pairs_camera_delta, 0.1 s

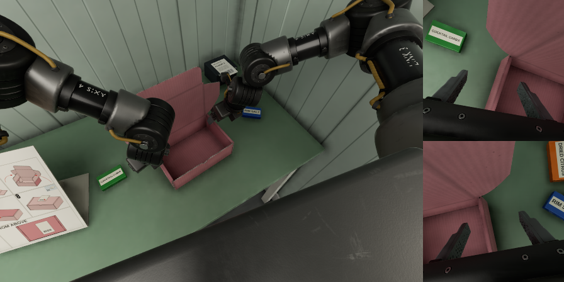R 35 -94 732, -26 17 95, 82 -49 31, 87. L -198 53 642, -27 19 94, 73 -60 33, 88. Base. Head -20 58. Camera 687, 0 -53 -85

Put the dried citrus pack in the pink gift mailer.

R: position x=+42 y=-45 z=+20 rotation rx=-3.0 ry=+1.8 rz=+0.1 | L: position x=-48 y=+26 z=-20 rotation rx=+0.5 ry=-5.7 rz=-21.2 | base forward=+0 left=+0 turn_left=+0.0 | head pan=+0.1 tilt=+0.0
